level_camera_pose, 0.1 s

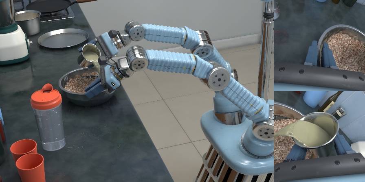R -246 731 1646, -89 34 -31, -45 -76 47, 65. L -224 794 1476, -83 56 -1, -11 -16 98, 15. Camera 876, -3 48 88, 100 6 0
R438683662411534469455424547065 L444699619417556499489484598015

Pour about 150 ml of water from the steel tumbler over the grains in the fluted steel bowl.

R438682661409531471459419541055 L444699619417556499488485598000
